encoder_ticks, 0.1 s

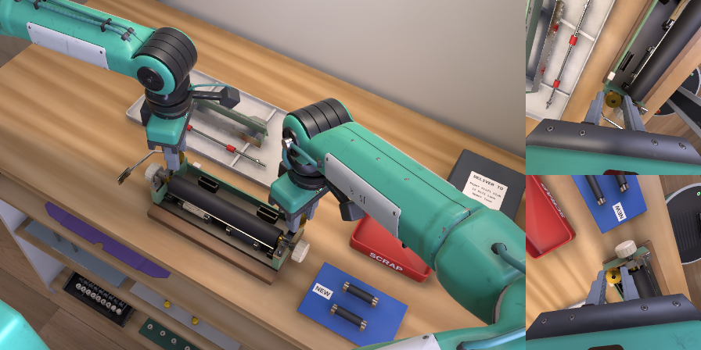R joints 117 46 -125 114 -78 70 165, 529 -237 90, -1 0 -100, -96 27 1, 23. L joints 89 20 -90 102 89 -90 -167, 526 1 90, -1 0 -100, -94 -35 1, 31. Torso joints 565. Base. Camera 102 -382 812, 52 27 -81, 51 -86 5
3379,2572,626,3340,1159,2841,3930,23,3061,2271,1028,3208,3063,1022,147,31,565,0,0,2048

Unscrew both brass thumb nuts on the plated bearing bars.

3379,2571,626,3340,1158,2841,3930,0,3061,2271,1028,3208,3063,1022,148,0,565,0,0,2048
